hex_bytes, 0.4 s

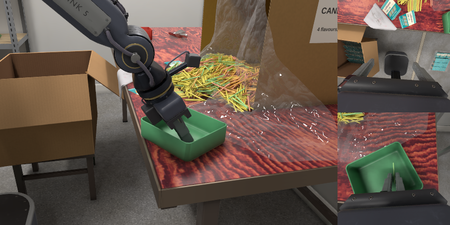R 44 305 549, 46 87 19, 38 0 -93, 10. L -252 15 905, 0 100 0, 24 0 -97, 110. Camera 327, 1 41 91, 100 -3 0

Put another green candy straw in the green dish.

95074A626800800800C8B800801800800800800000
